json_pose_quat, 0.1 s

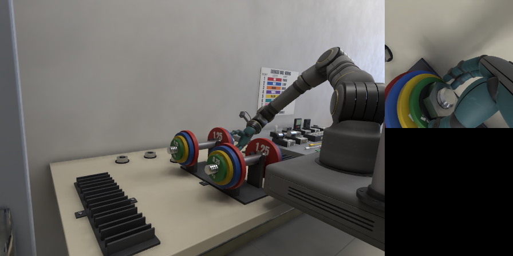R 465 18 94, -1 100 0, 4 0 -100, 54, tips 7 6 104, 22 74 106, 5 73 105. Base. Camera -155 649 301, 80 -57 -18, -57 -82 4
{"arm": {"position": [0.465, 0.018, 0.094], "rotation": [0.706, -0.708, -0.017, -0.012], "gripper": 0.054, "thumb": [0.007, 0.006, 0.104], "index": [0.022, 0.074, 0.106], "middle": [0.005, 0.073, 0.105]}, "base": [0.000, 0.000, 0.000]}

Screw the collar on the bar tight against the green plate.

{"arm": {"position": [0.465, 0.019, 0.094], "gripper": 0.055, "thumb": [0.012, 0.005, 0.105], "index": [0.020, 0.073, 0.105], "middle": [0.006, 0.073, 0.105]}}
